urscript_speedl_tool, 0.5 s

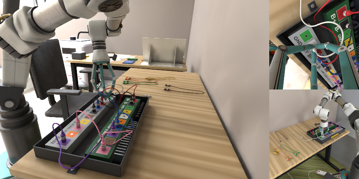R -126 286 666, 13 96 -25, 27 -28 -92, 7, tips 0 -9 198, 8 5 199, -10 5 199. Base. Camera 346, 1 36 93, 100 -2 0

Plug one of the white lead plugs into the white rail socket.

speedl(in_tool([0.001, -0.001, 0.005, 0.00, 0.00, 0.00]), a=5)
rq_move(243)
set_thumb([0.000, 0.000, 0.000])
set_index([0.000, 0.000, 0.000])
set_middle([0.000, 0.000, 0.000])
set_base([0.000, 0.000, 0.000])
